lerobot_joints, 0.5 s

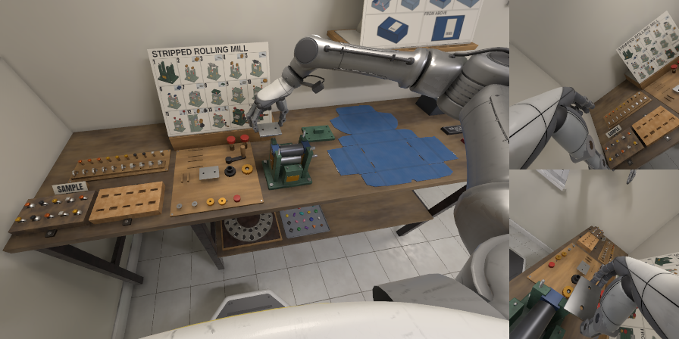R joints 75 58 -67 101 113 -59 -40, 632 -135 187, 1 0 -100, -2 100 0, 66, tips 12 8 134, 26 90 135, 7 91 135, -11 47 60. L joints -2 89 48 123 95 -97 32, 435 517 445, 0 0 -100, -100 0 0, 104, tips 9 10 133, 25 -112 135, 6 -113 135, -11 -113 131. Torso joints 719. Base. Head -9 51. Camera 130 -10 603, 61 -10 -78, -16 -99 0
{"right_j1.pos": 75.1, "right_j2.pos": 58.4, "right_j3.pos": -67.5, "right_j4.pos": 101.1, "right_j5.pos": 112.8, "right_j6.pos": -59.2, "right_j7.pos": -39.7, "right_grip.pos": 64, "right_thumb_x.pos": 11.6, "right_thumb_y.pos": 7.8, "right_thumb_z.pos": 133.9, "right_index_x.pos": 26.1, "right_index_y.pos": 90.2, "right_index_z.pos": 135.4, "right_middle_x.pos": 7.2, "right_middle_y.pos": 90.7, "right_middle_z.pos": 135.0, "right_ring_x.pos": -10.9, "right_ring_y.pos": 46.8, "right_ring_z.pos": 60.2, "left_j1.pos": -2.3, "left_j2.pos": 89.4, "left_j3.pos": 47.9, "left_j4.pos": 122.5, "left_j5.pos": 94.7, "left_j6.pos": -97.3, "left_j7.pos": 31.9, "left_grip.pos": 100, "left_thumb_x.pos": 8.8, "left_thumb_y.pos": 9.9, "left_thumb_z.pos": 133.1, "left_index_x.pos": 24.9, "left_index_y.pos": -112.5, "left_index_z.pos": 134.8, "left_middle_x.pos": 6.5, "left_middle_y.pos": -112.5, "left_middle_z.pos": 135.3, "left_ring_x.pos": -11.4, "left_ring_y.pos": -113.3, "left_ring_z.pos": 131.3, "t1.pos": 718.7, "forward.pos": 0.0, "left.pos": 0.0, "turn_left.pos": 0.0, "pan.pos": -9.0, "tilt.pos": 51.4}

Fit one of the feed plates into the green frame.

{"right_j1.pos": 71.2, "right_j2.pos": 62.7, "right_j3.pos": -66.4, "right_j4.pos": 97.7, "right_j5.pos": 116.4, "right_j6.pos": -61.8, "right_j7.pos": -49.1, "right_grip.pos": 50, "right_thumb_x.pos": 13.6, "right_thumb_y.pos": 32.8, "right_thumb_z.pos": 131.9, "right_index_x.pos": 24.8, "right_index_y.pos": 76.5, "right_index_z.pos": 134.3, "right_middle_x.pos": 6.7, "right_middle_y.pos": 79.9, "right_middle_z.pos": 133.1, "right_ring_x.pos": -11.6, "right_ring_y.pos": 46.3, "right_ring_z.pos": 60.0, "left_j1.pos": -2.3, "left_j2.pos": 89.4, "left_j3.pos": 47.9, "left_j4.pos": 122.4, "left_j5.pos": 94.6, "left_j6.pos": -97.3, "left_j7.pos": 31.9, "left_grip.pos": 100, "left_thumb_x.pos": 8.8, "left_thumb_y.pos": 9.9, "left_thumb_z.pos": 133.1, "left_index_x.pos": 24.9, "left_index_y.pos": -112.5, "left_index_z.pos": 134.8, "left_middle_x.pos": 6.5, "left_middle_y.pos": -112.5, "left_middle_z.pos": 135.3, "left_ring_x.pos": -11.4, "left_ring_y.pos": -113.3, "left_ring_z.pos": 131.3, "t1.pos": 718.5, "forward.pos": -0.2, "left.pos": -0.1, "turn_left.pos": 0.0, "pan.pos": -9.0, "tilt.pos": 51.4}
